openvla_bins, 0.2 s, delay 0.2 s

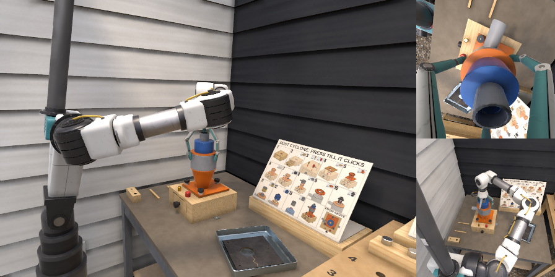R -25 82 1151, -3 98 22, 90 -7 43, 113, tips 0 -57 198, 57 34 199, -56 34 199. Base. Camera 579, 4 -98 -22

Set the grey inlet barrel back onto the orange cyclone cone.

128 126 128 128 128 128 174 128 126 128 130 129 128 126 130 128 128 128 128
